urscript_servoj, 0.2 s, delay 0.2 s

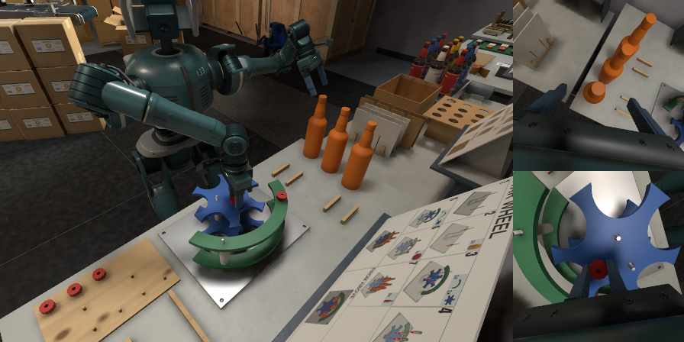R joints 121 12 -129 89 -55 63 160, 477 -55 149, 0 0 -100, -98 20 0, 29. L joints 140 105 -97 132 -95 107 43, 312 453 303, 50 18 -85, 35 -94 0, 110. Torso joints 368. Base. Camera 919 -362 724, -57 49 -65, 63 78 3
servoj([2.1083, 0.2124, -2.2457, 1.5591, -0.9671, 1.1074, 2.7859]) # right
rq_move(188) # right
servoj([2.4512, 1.8335, -1.6917, 2.3044, -1.6597, 1.8761, 0.7486]) # left
rq_move(0) # left
set_torso([0.368])
set_base([0.000, 0.000, 0.0000])

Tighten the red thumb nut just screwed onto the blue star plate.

servoj([2.1091, 0.2032, -2.2541, 1.5496, -0.9575, 1.1109, 2.8263]) # right
rq_move(152) # right
servoj([2.4506, 1.8324, -1.6926, 2.3037, -1.6599, 1.8753, 0.7491]) # left
